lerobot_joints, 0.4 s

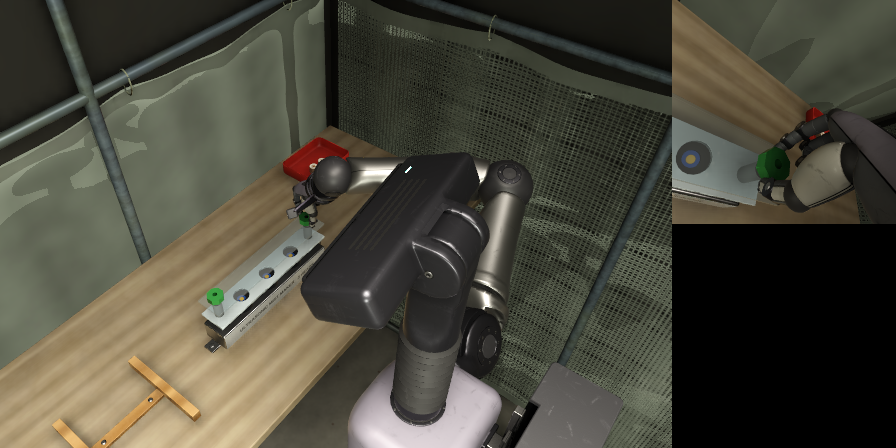R joints 151 70 35 115 -105 -69 66, 490 -295 127, -1 1 -100, 92 -39 -1, 14, tips 10 21 104, 16 58 105, 5 37 56, -8 34 51. Torso joints 714. Base. Camera -101 347 977, 44 -55 -71, -79 -62 -1
{"j1.pos": 151.2, "j2.pos": 69.9, "j3.pos": 35.0, "j4.pos": 115.5, "j5.pos": -105.1, "j6.pos": -69.2, "j7.pos": 66.0, "grip.pos": 17, "thumb_x.pos": 10.1, "thumb_y.pos": 21.4, "thumb_z.pos": 103.8, "index_x.pos": 16.1, "index_y.pos": 58.2, "index_z.pos": 105.5, "middle_x.pos": 5.4, "middle_y.pos": 36.9, "middle_z.pos": 56.4, "ring_x.pos": -8.2, "ring_y.pos": 33.8, "ring_z.pos": 50.7, "t1.pos": 714.4, "forward.pos": 0.0, "left.pos": 0.0, "turn_left.pos": 0.0}

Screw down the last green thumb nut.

{"j1.pos": 141.3, "j2.pos": 46.3, "j3.pos": 36.7, "j4.pos": 103.2, "j5.pos": -92.3, "j6.pos": -91.4, "j7.pos": 120.4, "grip.pos": 1, "thumb_x.pos": 17.0, "thumb_y.pos": 43.0, "thumb_z.pos": 96.6, "index_x.pos": 16.5, "index_y.pos": 32.3, "index_z.pos": 95.0, "middle_x.pos": 5.4, "middle_y.pos": 36.9, "middle_z.pos": 54.4, "ring_x.pos": -8.2, "ring_y.pos": 33.8, "ring_z.pos": 48.7, "t1.pos": 714.4, "forward.pos": -0.1, "left.pos": 0.1, "turn_left.pos": 0.0}
